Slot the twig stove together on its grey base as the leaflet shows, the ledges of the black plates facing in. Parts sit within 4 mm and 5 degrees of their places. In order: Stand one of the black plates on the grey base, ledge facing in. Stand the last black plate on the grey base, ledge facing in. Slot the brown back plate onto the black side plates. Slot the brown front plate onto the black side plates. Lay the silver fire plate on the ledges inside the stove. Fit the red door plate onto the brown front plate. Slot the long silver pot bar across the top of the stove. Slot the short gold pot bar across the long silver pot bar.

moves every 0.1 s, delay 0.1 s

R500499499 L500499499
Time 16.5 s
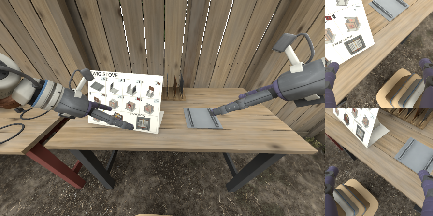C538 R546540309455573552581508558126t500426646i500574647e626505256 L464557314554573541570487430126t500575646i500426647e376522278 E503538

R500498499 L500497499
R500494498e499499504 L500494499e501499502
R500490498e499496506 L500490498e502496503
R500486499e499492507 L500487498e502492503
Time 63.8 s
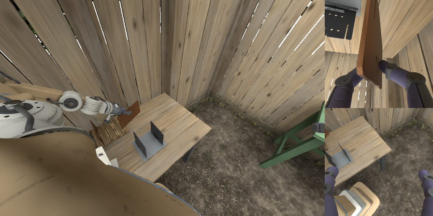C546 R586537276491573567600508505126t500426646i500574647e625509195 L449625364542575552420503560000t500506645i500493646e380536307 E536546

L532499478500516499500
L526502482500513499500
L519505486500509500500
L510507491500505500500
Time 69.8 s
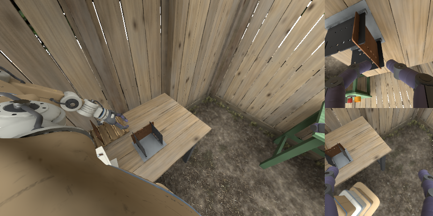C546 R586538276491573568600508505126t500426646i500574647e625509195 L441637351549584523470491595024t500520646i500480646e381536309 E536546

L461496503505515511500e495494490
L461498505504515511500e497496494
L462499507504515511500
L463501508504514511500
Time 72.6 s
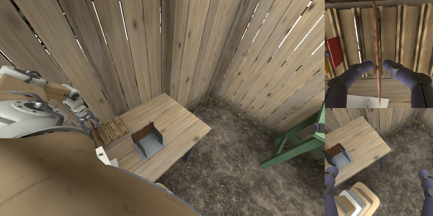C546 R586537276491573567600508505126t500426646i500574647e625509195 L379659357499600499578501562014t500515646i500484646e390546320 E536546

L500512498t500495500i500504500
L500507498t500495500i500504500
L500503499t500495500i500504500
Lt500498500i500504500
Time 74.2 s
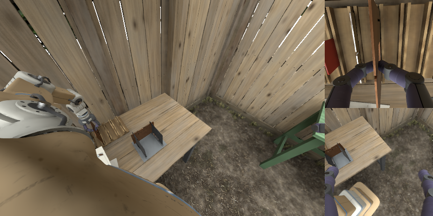C546 R586537276491573567600508505126t500426646i500574647e625509195 L379664357499600499578501562000t500504645i500491645e393551321 E536546

L511467503500495500500
L524464506500491500500
L537468512500487500500
L544477515499483500500
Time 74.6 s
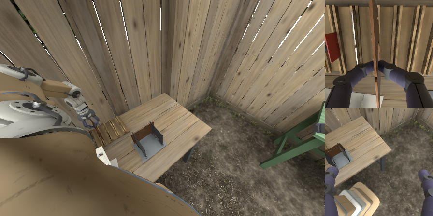C546 R586537276491573568600508505126t500426646i500574647e626509195 L382655358499600499575501566000t500504645i500491645e389543319 E536546

L549483517499481500500
L549486517500482500500
L549487516500482500500
L548487515500481500500e523508520
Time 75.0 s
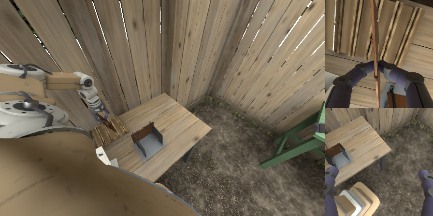C546 R586538276491573567600508505126t500426646i500574647e625509195 L403646366499600499554502584000t500504645i500491645e393545323 E536546

L548485513500481500500
L548483513500481500500
L546482509499481500500
L546479507499481500500
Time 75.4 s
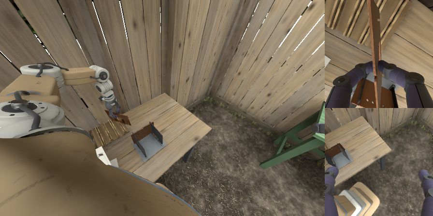C546 R586538276491573568600508505126t500426646i500574647e625509194 L423641372499600498528502596000t500504645i500491645e402548331 E536546

L545474503500481500500e525492516
L544469499500481500500e523484514
L542466492499481500500e520481511
L540467484499481500500e516482508
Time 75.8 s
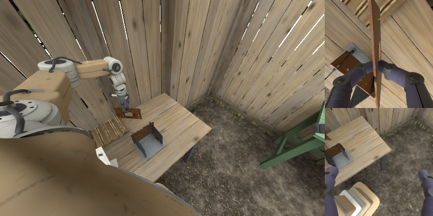C546 R586538275491573567600508505126t500426646i500574647e625509194 L440633375500600498504502600000t500504645i500491645e412545337 E536546

L540471475499481500500e514482507
L539478468499481500500e513484505
Re500501502 L537485461499482499500e512486505
Re500501501 L534491456499483499500e512487504
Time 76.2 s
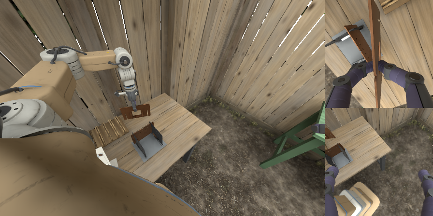C546 R585538275491573568600508505126t500426646i500574647e625509195 L459620366500600497474503596000t500504645i500491645e417538340 E536546

Re500500500 L532496453499484499500e516486505
L530500453499484499500e522486505
L528504454498485499500e525488506
L525507458498487499500e527494506
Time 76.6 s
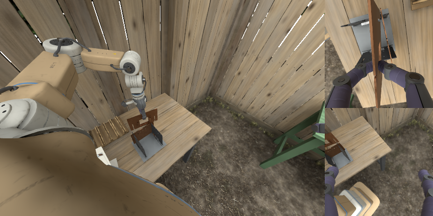C546 R585537276491573567600508505126t500426646i500574647e625508195 L473619348502600498452503587000t500504645i500491645e423531342 E536546

L521511466499490499500
L514515475499493500500
L508514485499495499500
L503510494
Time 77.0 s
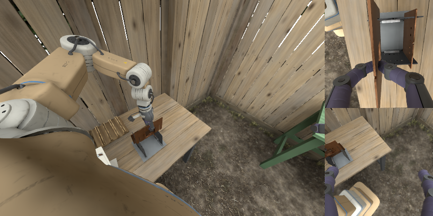C546 R585538276491573567600508505126t500426646i500574647e624508195 L482625334502600497439504579000t500504645i500491645e433532344 E536546

L500505498
hold
L500497499500500500500
L500497499
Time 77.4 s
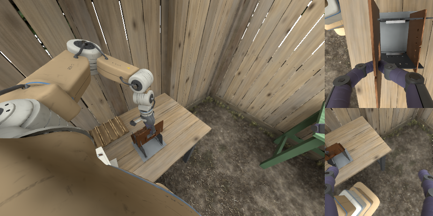C546 R585538275491573568600508505126t500426646i500574647e625508194 L483628332503600496437505578000t500504645i500491645e434535344 E536546

hold
hold
L499498499t500479487i500534477
hold
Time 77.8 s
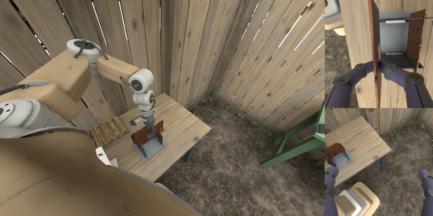C546 R585538276491573568600508505126t500426646i500574647e624508195 L483628332503600496437505578000t500504645i500491645e434535344 E536546

hold
hold
L499499499
L499501499500500499500
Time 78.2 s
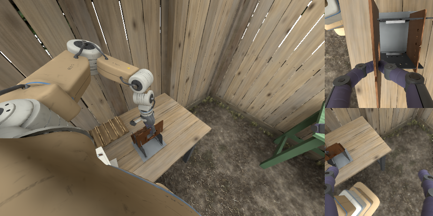C546 R585538276491573568600508505126t500426646i500574647e625508195 L483629332503600496437505578000t500504645i500491645e434535344 E536546

L499502499499501499500
L498501499499501499500
hold
L499498499
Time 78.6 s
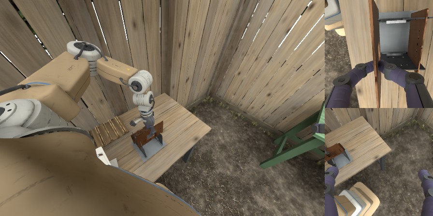C546 R585538276491573568600508505126t500426646i500574647e625508195 L482630332504600495438506578000t500504645i500491645e433536344 E536546

hold
hold
L500498498
L500500498501499500500
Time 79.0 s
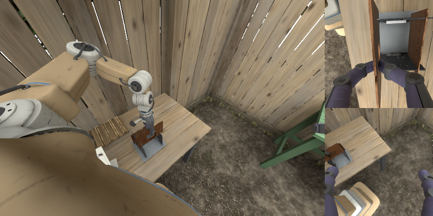C546 R585538276491573568600508505126t500426646i500574647e625508195 L482630332504600495438506578000t500504645i500491645e433536344 E536546

L500505499
L500509499
L499516499
L499521499
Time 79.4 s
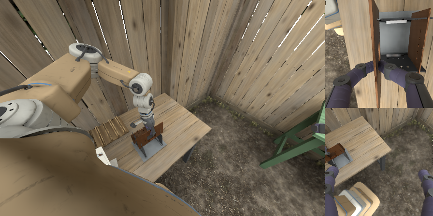C546 R585538276491573568600508505126t500426646i500574647e625508195 L482633332504600496437506578000t500504645i500491645e434538344 E536546

L499523498
L500521499
L500517499
L500515499500500499500
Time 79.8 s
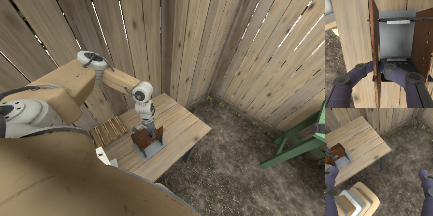C546 R585538276491573568600508505126t500426646i500574647e625508194 L482643332504600496437506578000t500504645i500491645e435544344 E536546

L499517498
L500520499
L500522499e509514498
L499522499e509513498
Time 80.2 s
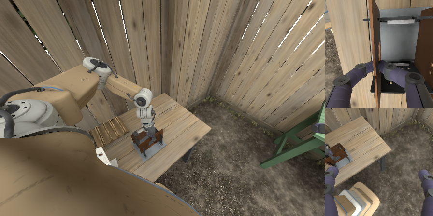C546 R585538275491573568600508505126t500426646i500574647e625508195 L482651332505600496437506578000t500504645i500491645e437550344 E536546

L499518498e507511498
L499512498
L500504499
hold
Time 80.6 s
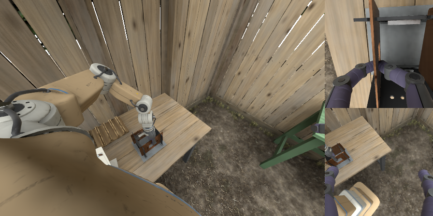C546 R585538275491573568600508505126t500426646i500574647e624508194 L482661332505600496437506578000t500504645i500491645e439555343 E536546

hold
Lt500489494i500519490
L500496499t500499500i500501500
L500493499t500502500i500498500
L500491499t500503500i500496500
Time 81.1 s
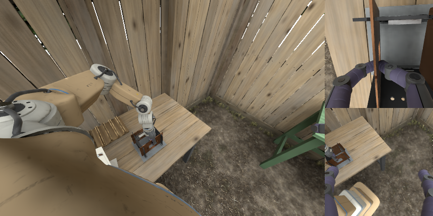C546 R585538276491573568600508505126t500426646i500574647e625508195 L482662332505600496437506578000t500506645i500491646e439555343 E536546

L499485499t500512500i500490500
L498477499t500515500i500490500
L495468500500501501500t500510500i500494500
L489462500501502502500t500503500
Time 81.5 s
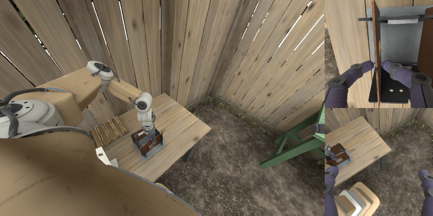C546 R585538276491573568600508505126t500426646i500574647e624508195 L482656332505600496437506578018t500517646i500482646e437551343 E536546

L473468500503505503500i500500501
L458479500504508504500
L449489501504509505500e466490492
L447495501504510506500e464492491
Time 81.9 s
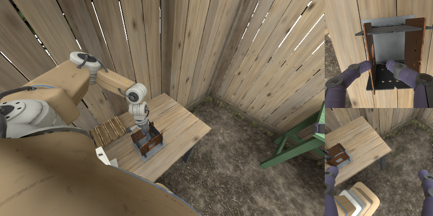C546 R585538276491573568600508505126t500426646i500574647e624508195 L472643333501600500443501582023t500520646i500480647e427543343 E536546

L448499501504510506500e464496488
L448500501503510506500e462503482
L449500500503509507500
L448501499504510507500
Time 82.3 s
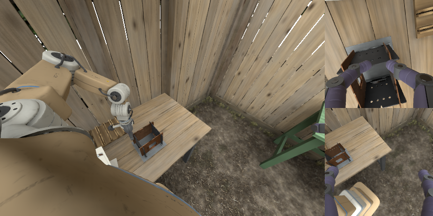C546 R585537276491573568600508505126t500426646i500574647e625508195 L452642334495600505454493589023t500520646i500480647e410542337 E536546

L448501497503510508500
L448502496503510509500
L448502494502511509500
L449502493502511510500
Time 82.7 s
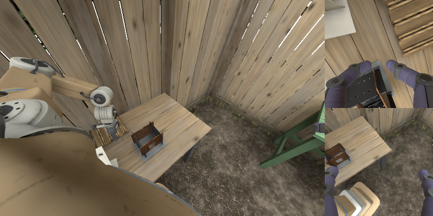C546 R585537276491573568600508505126t500426646i500574647e625508195 L427643334484598511471484594023t500520646i500480647e395542326 E536546

L450502492501511511500
L449503489500511512500
L449503488499511512500e485494479
L450502487499510512500e487492480
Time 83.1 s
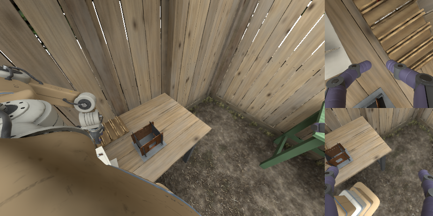C546 R586537276491573568600508505126t500426646i500574647e625508195 L405645331471595516489481598023t500520646i500480647e385541314 E536546

L450501487498509512500e489492481
L450501487498509512500e491490485
L450500487497509511500e492488486
L450499487497508511500e496488492
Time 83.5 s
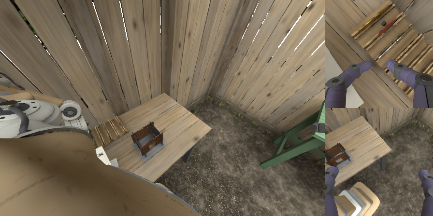C546 R586538276491573568600508505126t500426646i500574647e625509195 L383646326458589518506483598023t500520646i500480647e380538306 E536546

L450498487497507511500e498489495
L451497488497506510500e500491499
L450497488497505510500e503493505
L451497488497505509500e506497511
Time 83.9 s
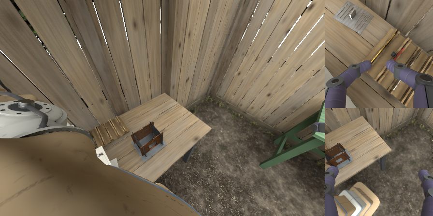C546 R586537276491573568600508505126t500426646i500574647e625508195 L364646322447583518517489598023t500520646i500480647e379533304 E536546

L456498490497505508500e506503512
L460499490497504507500e506506511
L470501492498502505500e506508511
L480501495499501503500
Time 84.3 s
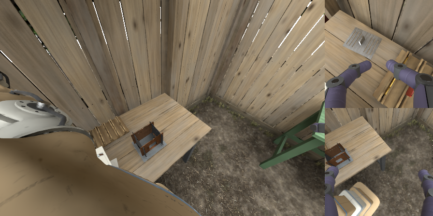C546 R586538276491573568600508505126t500426646i500574647e625509195 L341646317438576518526498597023t500520646i500480647e381533309 E536546

L490500497
hold
hold
hold
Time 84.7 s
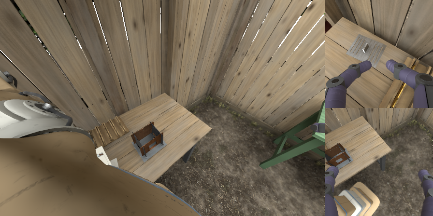C546 R586538276491573568600508505126t500426646i500574647e625509195 L336646316436574518527500596023t500520646i500480647e382535310 E536546

hold
L500491499
L500483499
L500480498
L500482498
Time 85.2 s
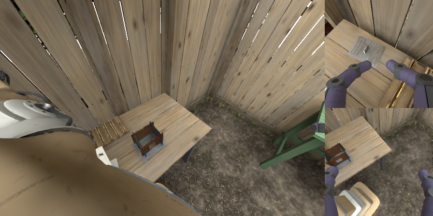C546 R586538276491573567600508505126t500426646i500574647e625509195 L335642316436574518527500596023t500520646i500480647e382532309 E536546

L500489499
hold
hold
B499500500
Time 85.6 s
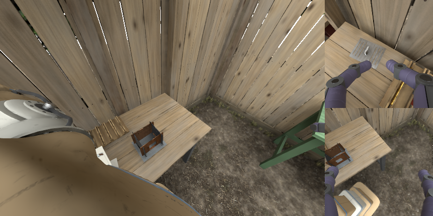C546 R586538276491573568600508505126t500426646i500574647e625509195 L335639316436574518527500596023t500520646i500480647e381528307 E536546

B492502499
B479506496
B464511493
B453514491
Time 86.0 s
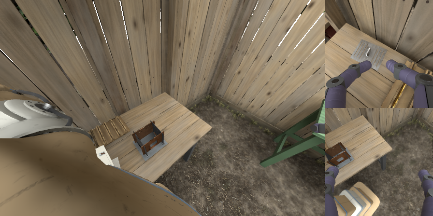C547 R585538276491573567600508505126t500426646i500574647e623508194 L334638315435574518527500596023t500520646i500480647e379528305 E536546

B447516491
B447516491
B450515491
B459512492
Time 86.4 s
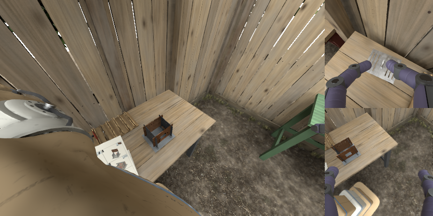C546 R586537276491573568600508505126t500426646i500574647e629508198 L336639316436575518527500596023t500520646i500480647e384528309 E536546

B472508495
L504497501 B486504498
hold
hold
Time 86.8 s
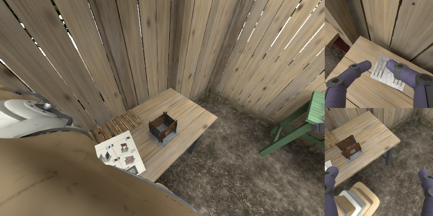C546 R587537276491573568600508505126t500426646i500574647e627509196 L336639317436575518527500596023t500520646i500480647e382528308 E536546

hold
hold
hold
hold
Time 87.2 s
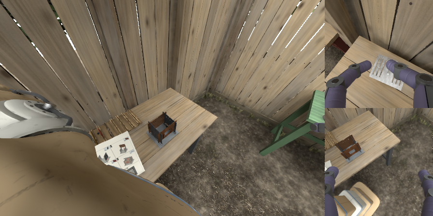C546 R586538276491573567600508505126t500426646i500574647e625509195 L335639316436574518527500596023t500520646i500480647e380528306 E536546

hold
hold
hold
hold
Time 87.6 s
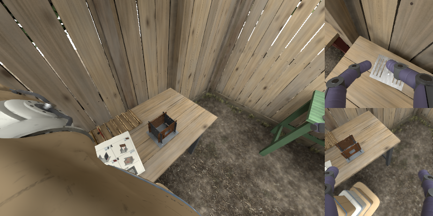C546 R586538276491573567600508505126t500426646i500574647e625509195 L336639316436574518527500596023t500520646i500480647e381528307 E536546

R500503498e500505501 L500503498e504505507
R500511498e500513502 L500511498e507514513
R500519498e500520501 L500519499e508522514
R500524498e501523500 L500523499e507526512
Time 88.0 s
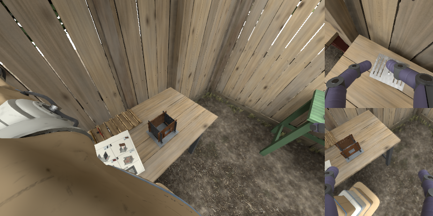C546 R586538276491573568600508505126t500426646i500574647e625508196 L335639316436575518527500596023t500520646i500480647e382527310 E536546

R501525498e501524500 L501524498e505528510
R500521498e501522500 L500520498e504524507
R500515497e499518501 L500515499e505518506
R500507497e498510501 L501507499e504510505
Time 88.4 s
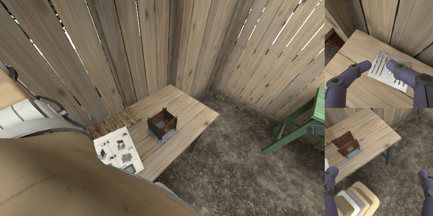C546 R586539276491573568600508505126t500426646i500574647e626509195 L335640316436574518527500596023t500520646i500480647e385529314 E536546

Le503503504
hold
hold
hold
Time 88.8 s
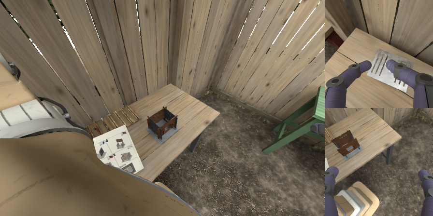C546 R586538276491573568600508505126t500426646i500574647e625509195 L335639316436574518527500596023t500520646i500480647e386529315 E536546

L499497501499502498500
L499497505498504496500
L498501510497506493500
L498507513495508490500
L497513516494510488500
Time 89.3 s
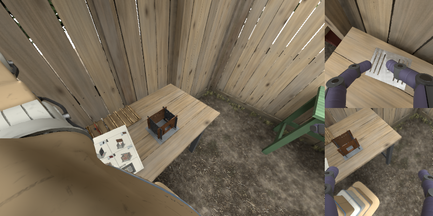C546 R586538276491573568600508505126t500426646i500574647e625509195 L335639319441578519532501595023t500520646i500480647e386528315 E536546

L496517516493511488500
L495519515493511488500
L494520513492511488500
L495520508492511488500
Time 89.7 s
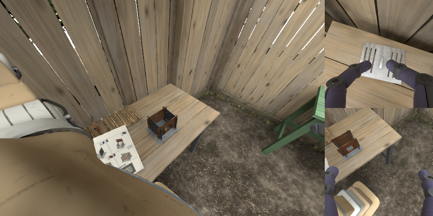C546 R586538276491573568600508505126t500426646i500574647e625509195 L334647326459589518546504589023t500520646i500480647e385533315 E536546

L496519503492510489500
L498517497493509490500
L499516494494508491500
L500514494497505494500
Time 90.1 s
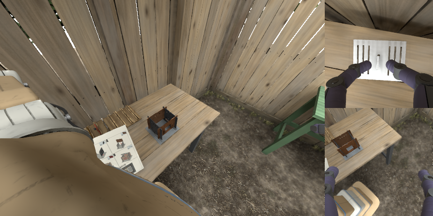C546 R586538276491573568600508505126t500426646i500574647e626509195 L332656328477597512560505580023t500520646i500480647e384544313 E536546

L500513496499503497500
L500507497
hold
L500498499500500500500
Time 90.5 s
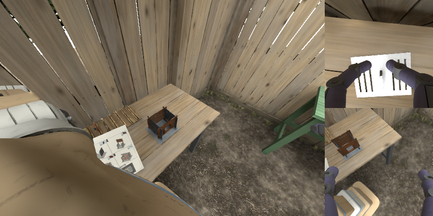C546 R586538276491573568600508505126t500426646i500574647e626509195 L333662326483598509564504576023t500520646i500480647e384553310 E536546

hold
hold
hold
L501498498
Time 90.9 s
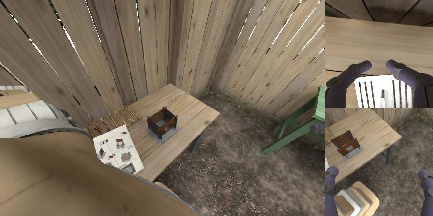C546 R586538276491573567600508505126t500426646i500574647e626509195 L332662326483598509565504576023t500520646i500480647e384553309 E536546

L504491496500499500500
L508484494500497500500
L518480489500496500500
L528479484501496501500
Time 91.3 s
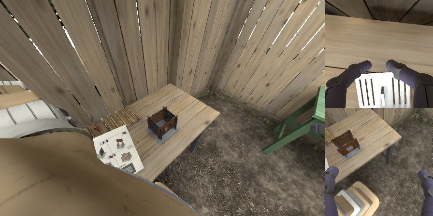C546 R586538276491573568600508505126t500426646i500574647e626509195 L334660326483598509564504577023t500520646i500480647e384548311 E536546

L534483476500497501500
L535491471
L527507475499499499500
L516521482500499498500
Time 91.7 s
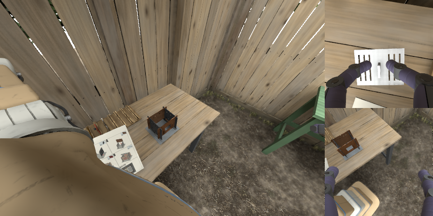C546 R586538276491573568600508505126t500426646i500574647e625509195 L347653317481598509560505580023t500520646i500480647e385534315 E536546

L507523490
L502516496
L501508499
hold
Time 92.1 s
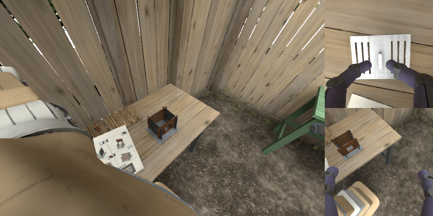C546 R586538276491573567600508505126t500426646i500574647e626509195 L351661312482598508559504581023t500520646i500480647e385541314 E536546

R501499498
hold
L500500499t500496501i500506500
L500505499
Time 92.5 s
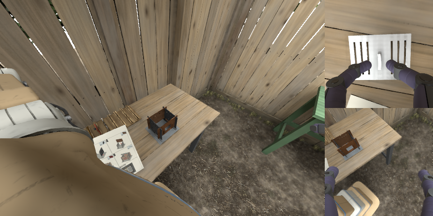C546 R586538276491573568600508505126t500426646i500574647e625509195 L351662312482598508559504581023t500520646i500480647e384541313 E536546

L501510499t500496500i500506499
L501512499t500494500i500506500
L500511499t500494500i500506500
L500506499t500495500i500505500
